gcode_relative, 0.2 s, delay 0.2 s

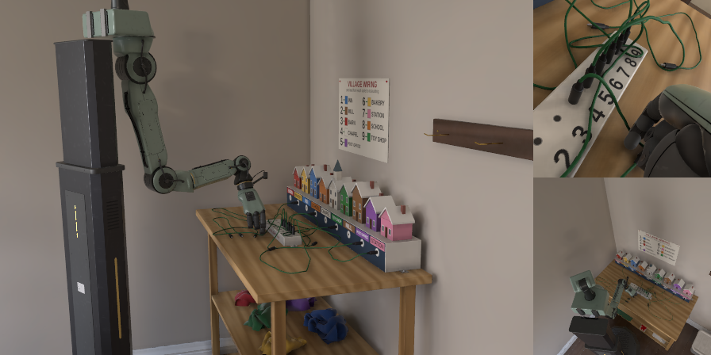R 496 -172 19, 22 11 -97, -47 -86 -20, 38, tips 19 17 139, 20 96 141, 8 52 90, -13 48 80. Base. Camera -1096 -1793 613, 70 69 -17, 70 -71 -2

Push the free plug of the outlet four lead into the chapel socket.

G91 G1 X-6.8 Y3.6 Z0.0 A0.0 B0.0 C0.0 S38.4
